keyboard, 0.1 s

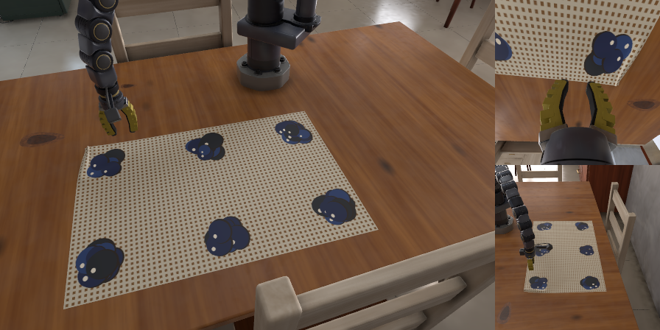R -290 497 579, 0 100 0, -96 0 -27, 30. Camera 576, 0 74 68, 100 0 0

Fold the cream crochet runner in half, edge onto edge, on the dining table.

> a23 f5 w2 x2
